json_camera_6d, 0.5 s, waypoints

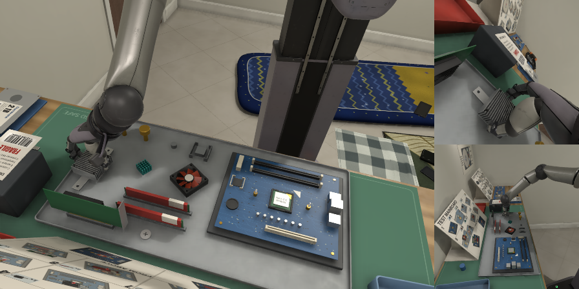R -263 35 677, -6 69 72, -93 -31 22, 54, tips 13 6 105, 20 73 105, 5 73 105, -8 34 54. Base. Camera 1361, 6 -69 -73
{"arm": {"position": [-0.263, 0.035, 0.677], "rotation": [-0.375, 0.657, -0.654, -0.925, -0.308, 0.220], "gripper": 0.054, "thumb": [0.013, 0.006, 0.105], "index": [0.020, 0.073, 0.105], "middle": [0.005, 0.073, 0.105], "ring": [-0.008, 0.034, 0.054]}, "base": [0.000, 0.000, 0.000]}

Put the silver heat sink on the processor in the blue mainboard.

{"arm": {"position": [-0.261, 0.020, 0.662], "rotation": [-0.367, 0.658, -0.658, -0.928, -0.304, 0.213], "gripper": 0.039, "thumb": [0.014, 0.024, 0.103], "index": [0.020, 0.064, 0.105], "middle": [0.005, 0.063, 0.103], "ring": [-0.008, 0.034, 0.051]}, "base": [0.000, 0.001, 0.000]}
